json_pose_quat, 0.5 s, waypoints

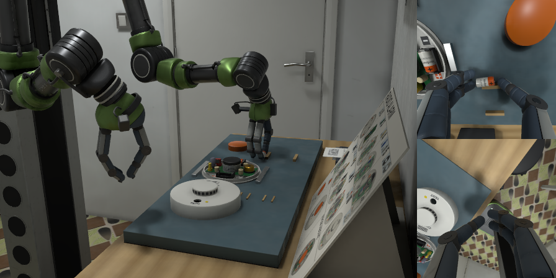R 366 -314 132, 0 0 -100, -76 -64 0, 5, tips 0 -11 146, 12 10 147, -12 10 146. L 530 135 47, 1 -6 -100, 18 98 -6, 39, tips 0 28 146, 12 -27 146, -12 -27 147. Base. Camera 798 -1022 431, -33 90 -28, 94 33 -3
{"right": {"position": [0.366, -0.314, 0.132], "rotation": [0.001, 0.907, -0.421, -0.002], "gripper": 0.005, "thumb": [0.000, -0.011, 0.146], "index": [0.012, 0.010, 0.147], "middle": [-0.012, 0.010, 0.146]}, "left": {"position": [0.530, 0.135, 0.047], "rotation": [0.008, 0.093, 0.995, -0.031], "gripper": 0.039, "thumb": [0.000, 0.028, 0.146], "index": [0.012, -0.027, 0.146], "middle": [-0.012, -0.027, 0.147]}, "base": [0.000, 0.000, 0.000]}

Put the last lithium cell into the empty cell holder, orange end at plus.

{"right": {"position": [0.366, -0.314, 0.131], "rotation": [0.000, 0.909, -0.418, 0.001], "thumb": [0.000, -0.011, 0.145], "middle": [-0.012, 0.011, 0.147]}, "left": {"position": [0.530, 0.135, 0.045], "gripper": 0.028, "thumb": [0.000, 0.024, 0.145], "index": [0.012, -0.025, 0.145], "middle": [-0.012, -0.024, 0.146]}}
